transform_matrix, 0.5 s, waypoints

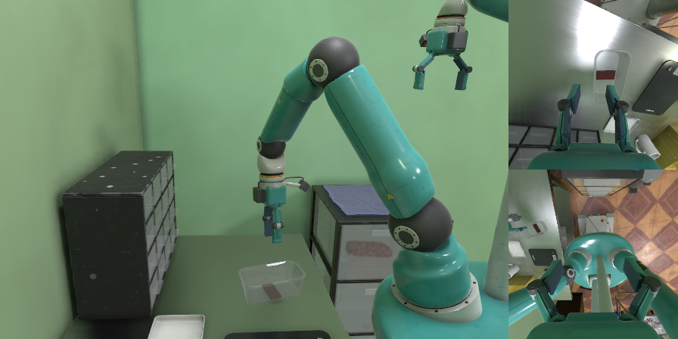R 302 35 508, 0 0 -100, 0 -100 0, 96. L 317 427 136, -11 -3 -99, -97 -22 12, 44. Camera -508 580 540, 96 -12 -26, -12 -99 2
right matrix: 1.000 0.000 -0.001 0.302 0.000 -1.000 0.000 0.035 -0.001 0.000 -1.000 0.508; gripper: 0.096
left matrix: 0.220 -0.969 -0.111 0.317 -0.975 -0.218 -0.032 0.427 0.007 0.116 -0.993 0.136; gripper: 0.044

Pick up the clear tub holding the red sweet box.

right matrix: 1.000 0.000 0.000 0.302 0.000 -1.000 0.000 0.035 0.000 0.000 -1.000 0.508
left matrix: 0.221 -0.969 -0.111 0.304 -0.975 -0.219 -0.032 0.422 0.007 0.116 -0.993 0.040
